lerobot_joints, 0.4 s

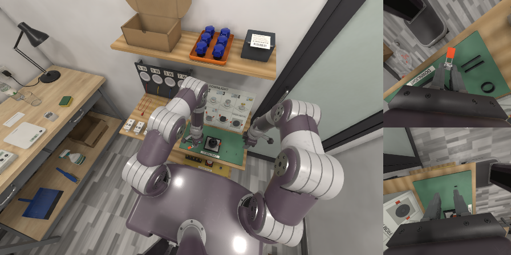R joints 0 35 48 76 0 21 -90, 443 -187 982, -1 0 -100, -100 0 1, 32. L joints -12 60 19 100 14 8 -49, 371 115 916, -12 -1 -99, 73 68 -9, 17. Torso joints 907. Base. Camera 8 20 1767, 49 16 -86, 31 -95 0
{"right_j1.pos": -0.4, "right_j2.pos": 34.7, "right_j3.pos": 48.4, "right_j4.pos": 75.7, "right_j5.pos": 0.0, "right_j6.pos": 21.4, "right_j7.pos": -89.7, "right_grip.pos": 34, "left_j1.pos": -11.9, "left_j2.pos": 59.6, "left_j3.pos": 19.1, "left_j4.pos": 99.5, "left_j5.pos": 13.7, "left_j6.pos": 8.2, "left_j7.pos": -48.9, "left_grip.pos": 18, "t1.pos": 907.3, "forward.pos": 0.0, "left.pos": 0.0, "turn_left.pos": 0.0}

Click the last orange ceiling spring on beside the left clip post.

{"right_j1.pos": -0.4, "right_j2.pos": 34.7, "right_j3.pos": 48.4, "right_j4.pos": 75.7, "right_j5.pos": 0.0, "right_j6.pos": 21.4, "right_j7.pos": -89.7, "right_grip.pos": 34, "left_j1.pos": -7.5, "left_j2.pos": 56.1, "left_j3.pos": 25.4, "left_j4.pos": 92.4, "left_j5.pos": 48.5, "left_j6.pos": 17.7, "left_j7.pos": -48.6, "left_grip.pos": 0, "t1.pos": 907.3, "forward.pos": 0.0, "left.pos": 0.0, "turn_left.pos": 0.0}
